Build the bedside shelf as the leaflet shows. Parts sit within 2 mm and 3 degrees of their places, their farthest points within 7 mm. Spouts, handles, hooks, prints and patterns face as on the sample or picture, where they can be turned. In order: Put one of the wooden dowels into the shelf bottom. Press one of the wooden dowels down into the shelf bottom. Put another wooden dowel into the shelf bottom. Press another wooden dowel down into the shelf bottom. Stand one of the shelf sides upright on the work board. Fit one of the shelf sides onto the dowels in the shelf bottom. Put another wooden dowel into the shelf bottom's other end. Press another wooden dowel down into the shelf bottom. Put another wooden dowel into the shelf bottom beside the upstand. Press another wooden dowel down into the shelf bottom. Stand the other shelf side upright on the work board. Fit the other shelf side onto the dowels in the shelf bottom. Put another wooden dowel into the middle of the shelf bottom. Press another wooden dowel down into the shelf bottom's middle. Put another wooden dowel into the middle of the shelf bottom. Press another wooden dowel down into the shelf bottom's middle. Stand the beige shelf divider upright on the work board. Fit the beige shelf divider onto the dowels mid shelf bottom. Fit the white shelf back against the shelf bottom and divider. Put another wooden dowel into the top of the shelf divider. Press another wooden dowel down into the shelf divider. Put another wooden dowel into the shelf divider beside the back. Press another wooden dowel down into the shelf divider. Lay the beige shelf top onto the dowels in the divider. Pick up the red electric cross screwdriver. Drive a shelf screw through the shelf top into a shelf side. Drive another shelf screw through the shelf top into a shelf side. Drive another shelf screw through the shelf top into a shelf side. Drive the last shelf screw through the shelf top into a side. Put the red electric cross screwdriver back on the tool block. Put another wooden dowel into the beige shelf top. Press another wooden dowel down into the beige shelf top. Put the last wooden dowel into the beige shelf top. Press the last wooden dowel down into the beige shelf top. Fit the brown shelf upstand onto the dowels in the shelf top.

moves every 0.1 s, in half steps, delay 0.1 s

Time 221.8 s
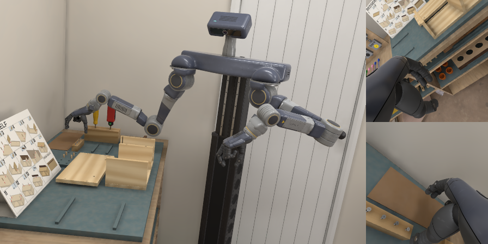C514 R369645705489598514401487511088t515495625i524598625m506598625r490540566l478539559e472627698 L555622567501600500600499494034t515478625i524429625m506429626r490460566l478461560e652586586

R459516552506522499500
R474508536504514500500
R488504519502508500500
hold
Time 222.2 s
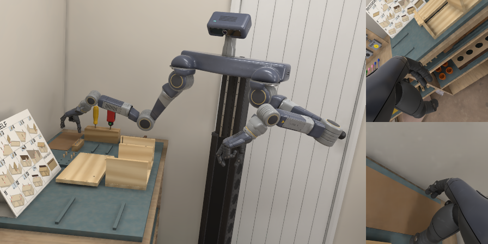C514 R359648717494598519404488527088t515495625i524598625m506598625r490540566l478539559e463621700 L555621567501600500600499494034t515478625i524429625m506429626r490460566l478461560e652586586

hold
hold
hold
hold
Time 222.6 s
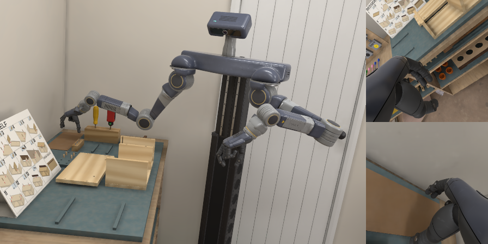C514 R359648718494598520405488529088t515495625i524598625m506598625r490540566l478539559e462621700 L555621567501600500600499494034t515478625i524429625m506429626r490460566l478461560e652586586

R502500498
hold
hold
hold
R502508502
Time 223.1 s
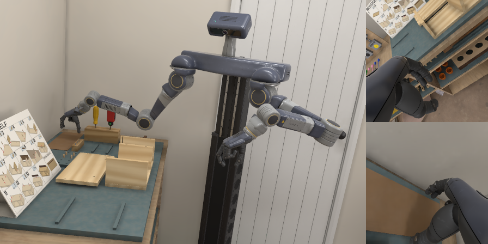C514 R359649718494598520405488529088t515495625i524598625m506598625r490540566l478539559e463621700 L555621567501600500600499494034t515478625i524429625m506429626r490460566l478461560e652586586

R502522502
R500538504
R498546504
R500542502
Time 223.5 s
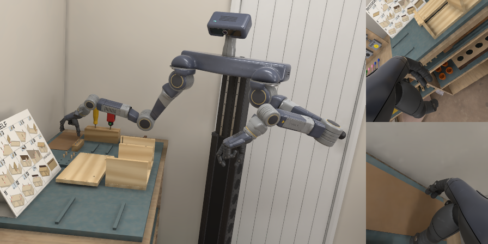C514 R358655718494598520405488529088t515495625i524598625m506598625r490540566l478539559e463622699 L555621567501600500600499494034t515478625i524429625m506429626r490460566l478461560e652586586

R502532502
R502520502
R500512500
R494506499
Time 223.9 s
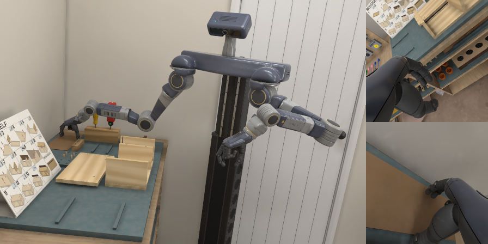C514 R358661718494598520405488529088t515495625i524598625m506598625r490540566l478539559e464622699 L555621567501600500600499494034t515478625i524429625m506429626r490460566l478461560e652586586

R488500501
R484498502
R480498502
R476498502
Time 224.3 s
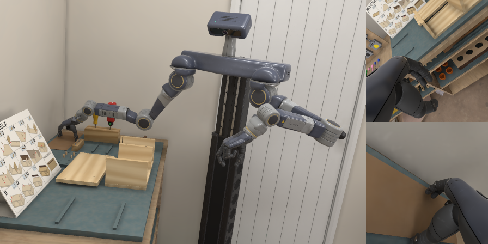C514 R355662718494598520405488529088t515495624i524598625m506598625r490540566l478539559e462621699 L555621567501600500600499494034t515478625i524429625m506429626r490460566l478461560e652586586

R474498503t500501500
R474498503
R476498502
R480498500
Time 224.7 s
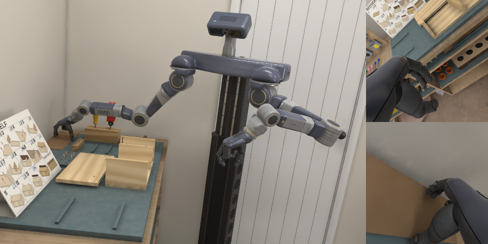C514 R349662718494598520405488529088t515495624i524598625m506598625r490540566l478539559e456617699 L555621567501600500600499494034t515478625i524429625m506429626r490460566l478461560e652586586

R486498503
R492498501
R496498502
hold
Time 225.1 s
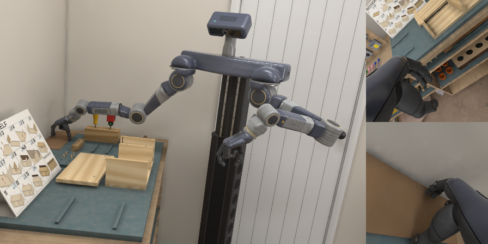C514 R346662718494598520405488529088t515495624i524598625m506598625r490540566l478539559e452613698 L555621567501600500600499494034t515478625i524429625m506429626r490460566l478461560e652586586

hold
hold
R502498500500498498500t500493499i500507499m500508500
R502498500498498496500
R500496500499496494500i500506499
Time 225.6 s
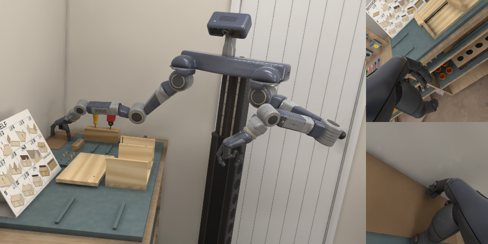C514 R345662719494598520405489528091t515494624i524600625m506600625r490540566l478539559e452613698 L555621567501600500600499494034t515478625i524429625m506429626r490460566l478461560e652586586

R500496500497494492500
R500494502497496492500
R500496502497496492500
R498494500499494492500
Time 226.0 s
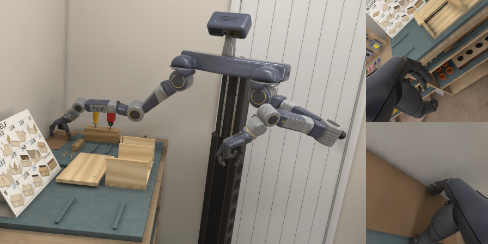C514 R345662718500598518403495525096t515488623i524606624m506606625r490540566l478539559e449610699 L555621567501600500600499494034t515478625i524429625m506429626r490460566l478461560e652586586

R498496500499496492500
R500496500498498496500
hold
R502498502
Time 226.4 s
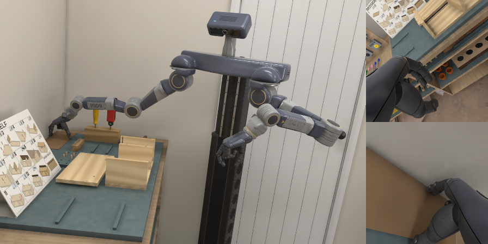C514 R345661718504598517403500522096t515488623i524606624m506606625r490540566l478539559e446606699 L555621567501600500600499494034t515478625i524429625m506429626r490460566l478461560e652586586

hold
hold
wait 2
R504500500
R504502500
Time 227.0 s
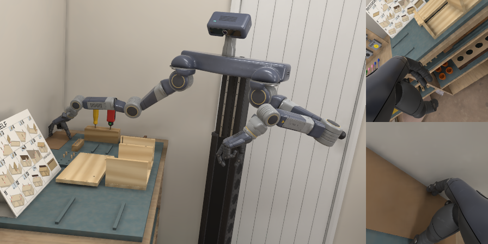C514 R344661718504599517403500522096t515488623i524606624m506606625r490540566l478539559e446606699 L555621567501600500600499494034t515478625i524429625m506429626r490460566l478461560e652586586

R504504500
R504506500
R504506500
hold
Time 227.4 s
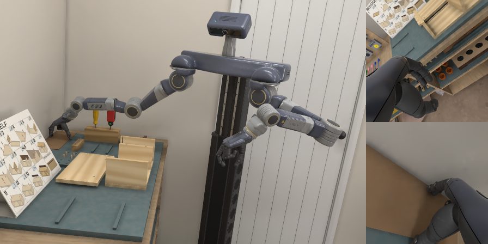C514 R345663718504599517403500522096t515488623i524606624m506606625r490540566l478539559e446606698 L555621567501600500600499494034t515478625i524429625m506429626r490460566l478461560e652586586

R502500500
R502502500
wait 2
Ri500499500
Rm501500500
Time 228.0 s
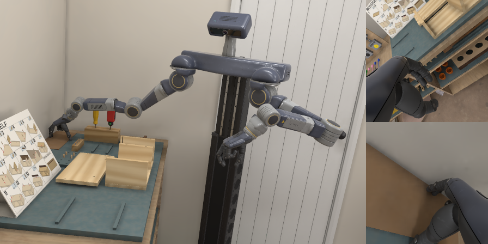C514 R345663718504599517403500522096t515488623i524606624m506606625r490540566l478539559e446607698 L555621567501600500600499494034t515478625i524429625m506429626r490460566l478461560e652586586

hold
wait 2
R500502502
Rm501501500
R498502500
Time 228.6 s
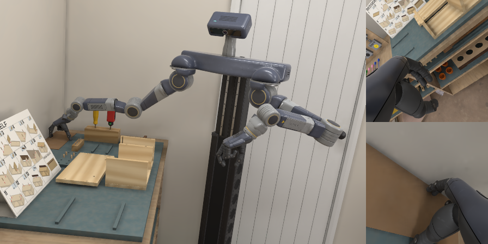C514 R345663718503598517403500522096t515488623i524606624m506606625r490540566l478539559e446606698 L555621567501600500600499494034t515478625i524429625m506429626r490460566l478461560e652586586

hold
R500504502i500499500
Ri500498501
Ri500497501
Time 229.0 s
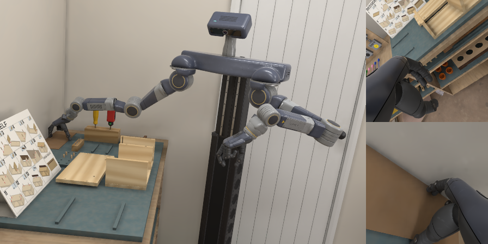C514 R344663718503598517403499522096t515488623i524605624m507606625r490540566l478539559e445606698 L555621567501600500600499494034t515478625i524429625m506429626r490460566l478461560e652586586

Ri500496501m500501501
Ri500495501
hold
Ri500495501
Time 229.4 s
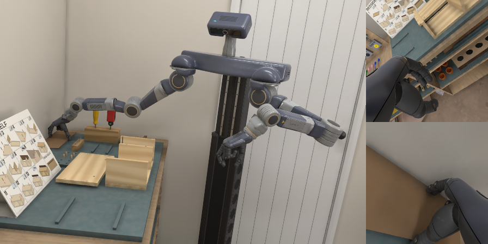C514 R344663718503599517403499522096t515488623i523603625m507607626r490540566l478539559e445606698 L555621567501600500600499494034t515478625i524429625m506429626r490460566l478461560e652586586

hold
R504504500i500494502
Ri500493502m500499500
R504506502500500496500i500492502m500499499
R504508502
R506510501498500496500i500492502
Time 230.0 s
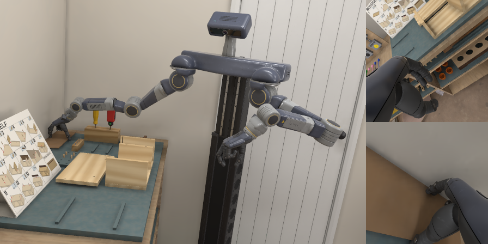C514 R344663718503598517402499522096t515488623i523601626m507607626r490540566l478539559e445605698 L555621567501600500600499494034t515478625i524429625m506429626r490460566l478461560e652586586

hold
R506510503i501491502
Rt501500500
Rt501501500
hold
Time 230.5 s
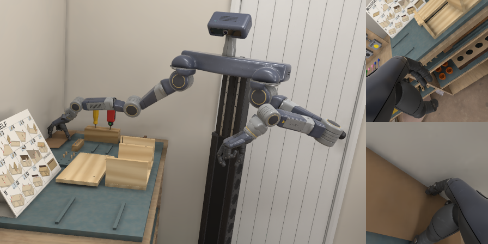C514 R343663718503599517402499522096t515487623i523600626m507606625r490540566l478539559e445605698 L555622567501600500600499494034t515478625i524429625m506429626r490460566l478461560e652586586

hold
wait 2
Rt501502501
hold
hold
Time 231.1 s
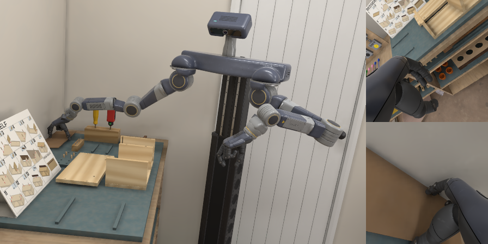C514 R343663718503599517402499522096t515487623i523599626m507606625r490540566l478539559e445605698 L555622567501600500600499494034t515478625i524429625m506429626r490460566l478461560e652586586

Ri501493501
hold
Rt501503500
Ri501492502
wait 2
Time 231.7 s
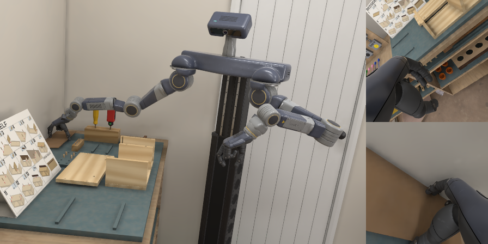C514 R343663718503599517402499522096t515488622i523600626m507606625r490540566l478539559e445605698 L555621567501600500600499494034t515478625i524429625m506429626r490460566l478461560e652586586

Rt501502501
Rt501503501
Rt501504501
hold
hold
hold
Ri501491502
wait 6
Ri501492501
hold
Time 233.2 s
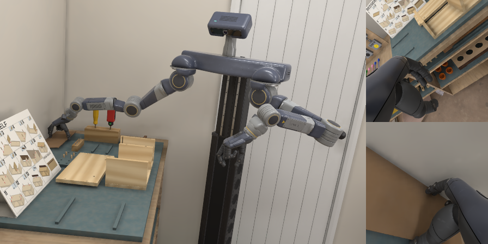C514 R344663718503599517402499522096t515490623i523600626m507606625r490540566l478539559e445605698 L555622567501600500600499494034t515478625i524429625m506429626r490460566l478461560e652586586

hold
Ri501491502
hold
hold
hold
hold
hold
hold
hold
Ri500491502
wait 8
Rt500502500
hold
hold
hold
Rt501502500i501491502
hold
hold
Rt501503501
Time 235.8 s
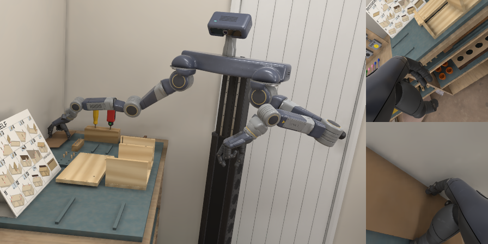C514 R344663718503599517402499522096t515490622i523600626m507606625r490540566l478539559e445605698 L555622567501600500600499494034t515478625i524429625m506429626r490460566l478461560e652586586

hold
hold
Rt501503501
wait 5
Rt502503500
hold
hold
Rt501503501
hold
hold
Rt501503501
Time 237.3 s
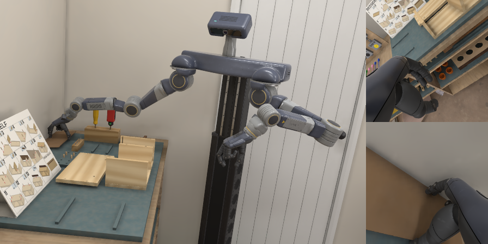C514 R344663718503599517402499522096t515489622i523600626m507606625r490540566l478539559e445605698 L555622567501600500600499494034t515478625i524429625m506429626r490460566l478461560e652586586

hold
Rt501503500
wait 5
Ri500492502
hold
hold
hold
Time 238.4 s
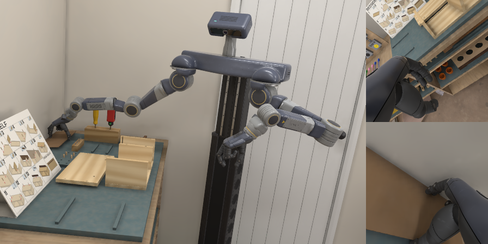C514 R344663718503599517402499522096t515490622i523600626m507606625r490540566l478539559e445605698 L555622567501600500600499494034t515478625i524429625m506429626r490460566l478461560e652586586

hold
Ri500493501
hold
Rt502502501i500494501
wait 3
Ri501493501
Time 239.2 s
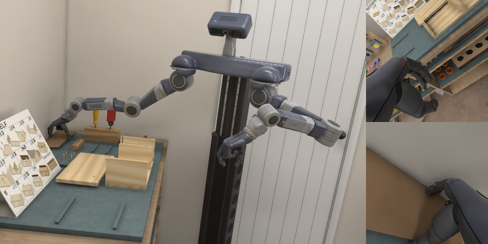C514 R344663718503599517402499522096t516490622i523600625m507606625r490540566l478539559e445605698 L555622567501600500600499494034t515478625i524429625m506429626r490460566l478461560e652586586

hold
Ri501492502
Ri501491502
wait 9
Ri500491502
hold
hold
hold
hold
Rt502502500
hold
hold
Rt502503501
hold
R508510501
R510510501
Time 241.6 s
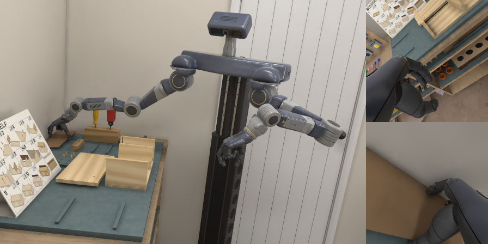C514 R344663718503599517402499522096t516489622i523600626m507606625r490540566l478539559e445605698 L555622567501600500600499494034t515478625i524429625m506429626r490460566l478461560e652586586

hold
R510510503t501502500
hold
hold
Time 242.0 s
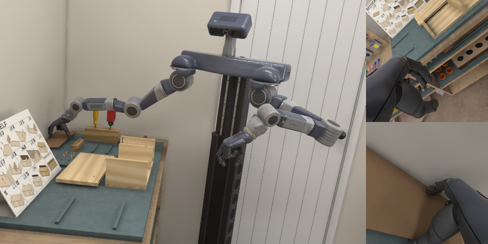C514 R344663718503599517402499522096t517490623i523600626m507606625r490540566l478539559e445606698 L555621567501600500600499494034t515478625i524429625m506429626r490460566l478461560e652586586

Rt501502501
hold
hold
hold
Rt501501500
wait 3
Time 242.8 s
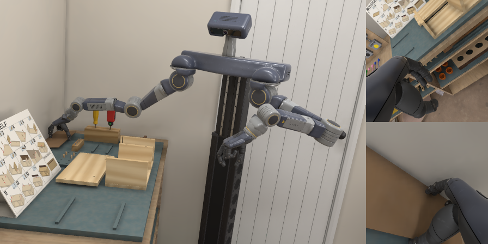C514 R344663718503599517402499522096t517491623i524600626m507606625r490540566l478539559e446606698 L555621567501600500600499494034t515478625i524429625m506429626r490460566l478461560e652586586

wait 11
Ri499491502
hold
Rt500502500
hold
hold
Rt501501500i500492501
hold
hold
hold
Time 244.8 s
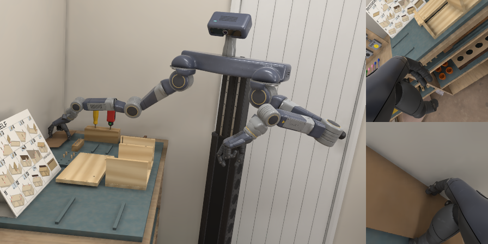C514 R344663718503599517402499522096t517491622i523600625m507606625r490540566l478539559e446606698 L555621567501600500600499494034t515478625i524429625m506429626r490460566l478461560e652586586

R506510503t499508503i500493501m500494500
R504510502i500496500
Rt499507502m500494500
R502508502t499506501i501498500m500499500
Rt500510502i500495502m500497501r500500499
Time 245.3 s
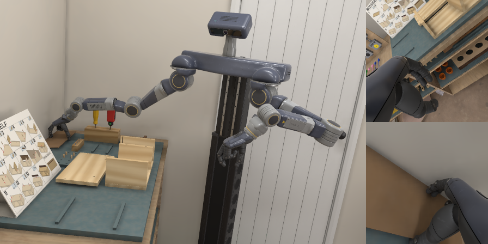C514 R344663718503599517402500522095t515492624i523601624m507602625r490540566l478539559e445605698 L556622567500600500600500494034t515478625i524429625m506429626r490460566l478461560e652586586

R502506502500500500500t500515502i500493502m500495501r500500497l501501498
R504502502500500502500t500517502i500492502m500493501l501501497
R506498505499500506500r500500497
R504494504501500510500i500493501r500500497l501500498
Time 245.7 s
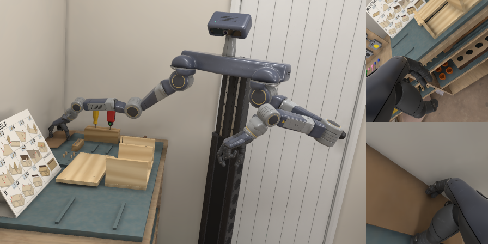C514 R344663718501599517402498522085t515497624i523598626m507598625r490540564l479540557e446606698 L555622567501600500600499494034t515478625i524429625m506429626r490460566l478461560e652586586

R500488502501500512500t500509501i500496501m500499500r500500497l501500498e521518510
R500484504501500512500t500505501i501500500m500502500r500500497l500500498
R500482504501500514500t500496500i501504499r500500502l500500504
R500484502501500514500
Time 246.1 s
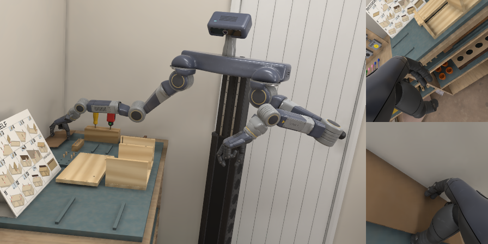C514 R345661718493598517403489522081t515499625i523594626m507597626r490540560l479540555e451611700 L555621567501600500600499494034t515478625i524429625m506429626r490460566l478461560e652586586

Rt500497499
Rr500500502
R502498500i500499500m500499500r500500503
R502498500500498502500t500510501i500490500m500491500r500500502
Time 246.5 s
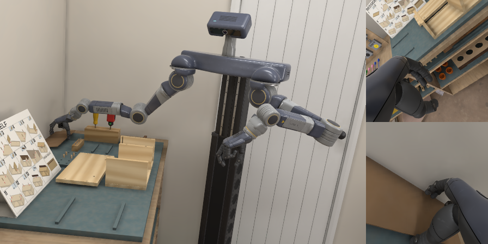C514 R344660718488598517404485522087t515495624i524597625m507598626r490540564l479539559e454614700 L555621567501600500600499494034t515478625i524429625m506429626r490460566l478461560e652586586

R502496498501496506500t500515501i500488500m500489500
R500492498503494510500t500502501i500489500m500489500
R496490498503492512500i500489500m500488500
R494490497503490514500t501505501i500501500m500500499
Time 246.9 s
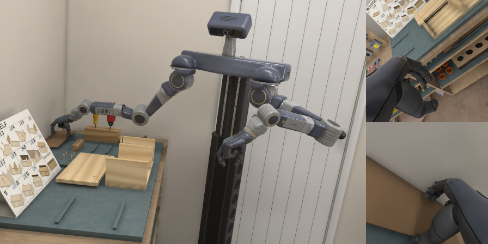C514 R344659718483597518404480518075t514496624i524584626m507586626r490540566l479539560e456616700 L555621567501600500600499494034t515478625i524429625m506429626r490460566l478461560e652586586

R496494496504490517500t501512501i500501500m500501499r500500499l500500499
R498494496505492515500t501513500i499500499m500501499r500500497l500500497
R498490496503494510500t500498499i500500499m500499500r500500499l500499500
R498488496501494508500t500502499i500495500m500495500r500500501
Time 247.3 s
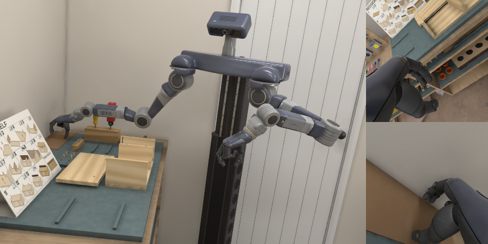C514 R342657717472594519406469511061t515507625i523582625m507584625r490540564l479540558e459619700 L555621567501600500600499494034t515478625i524429625m506429626r490460566l478461560e652586586

R498490496501494506500t500509500i500495501l500500502
R496492496501496506500m500495500
R496492496501496506500t500501500i500499500m500500501r500500501
R496492496501496506500t500503500i500496500m500496500r500500499l500500499
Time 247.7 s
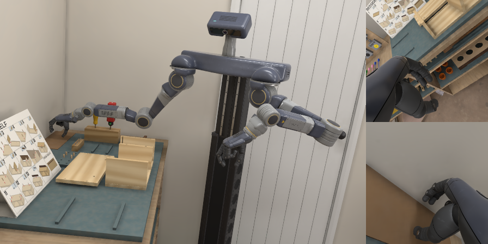C514 R341655715467592519407465508050t516514625i523578626m507579625r490540566l478539560e461619701 L555621567501600500600499494034t515478625i524429625m506429626r490460566l478461560e652586586

R496490498501496506500t499503500i500499500m500498500r500500501l501500500
R496490496501496508500t500504500i500498500r499500500
R496490496501496508500t500501500i500501500r500500501
R498492498t500502500
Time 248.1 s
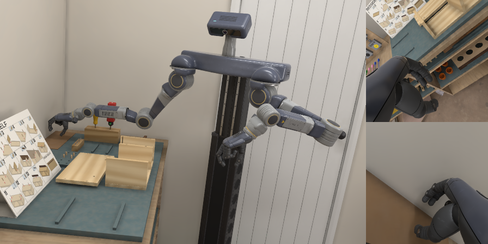C514 R340654714461590519409460504046t515515625i523576626m507577625r490540566l479539560e461620701 L555621567501600500600499494034t515478625i524429625m506429626r490460566l478461560e652586586

R498492498500498504500
hold
R502498500500498500500
hold
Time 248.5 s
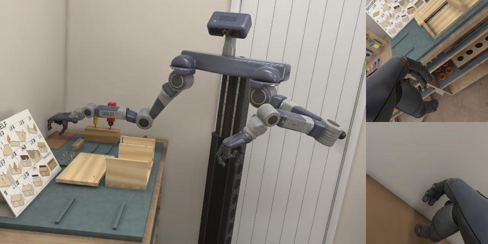C514 R339653714459589519409458503045t515517625i523577626m507577625r490540566l479539560e462620701 L555621567501600500600499494034t515478625i524429625m506429626r490460566l478461560e652586586

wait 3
R502498502
hold
R502496502
hold
hold
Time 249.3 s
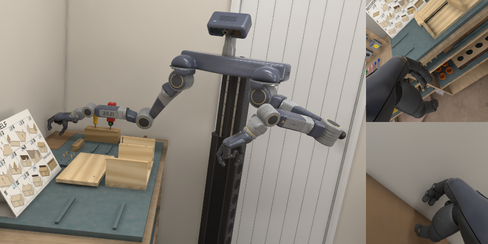C514 R339652714459589518409458502045t515517625i523577626m507577625r490540566l479539560e462620701 L555621567501600500600499494034t515478625i524429625m506429626r490460566l478461560e652586586

R504500502500502498500t500498500i500502500m500501500
R504502504498502496500t500490500i500510500m500509500
R506502505499504492500t500482500i500518500m500518500
R508504505499506488500t500476499i500524499m500524500
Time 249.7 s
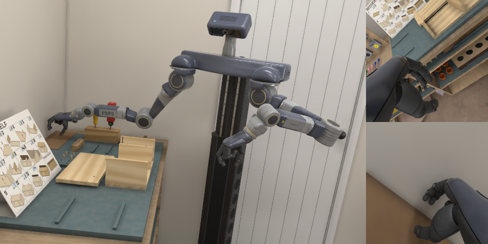C514 R339653714462590518408460504055t515512625i524582626m507582625r490540566l479539560e461619701 L555621567501600500600499494034t515478625i524429625m506429626r490460566l478461560e652586586

R506504505497506486500t500479498m500521500
R505504507498506484500i500510499
R505504507497506486500t500495499i500505499
R505506507497506486500m499505499
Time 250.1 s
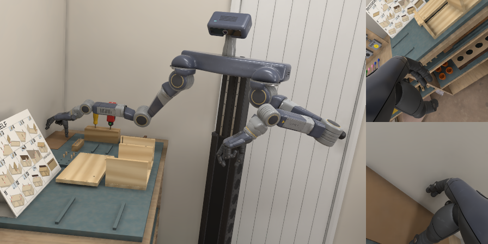C514 R341654715472594519405470508096t515488623i524604625m507604626r490540566l479539560e458617701 L555621567501600500600499494034t515478625i524429625m506429626r490460566l478461560e652586586

R505508509497506486500m499504499
R505506509497506486500
R505506507498506484500
R506504505499506486500
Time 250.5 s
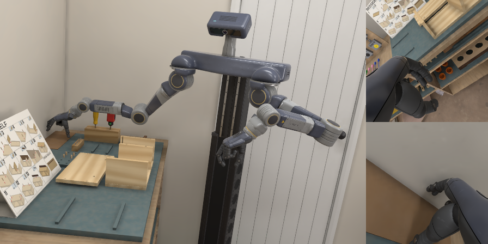C514 R342656717483597518403481513096t515488623i524606624m506607625r490540566l479539560e455615701 L555621567501600500600499494034t515478625i524429625m506429626r490460566l478461560e652586586

R507504507499506486500
R507504507497506486500m500499500
R505504507497506486500
R505506507497506486500
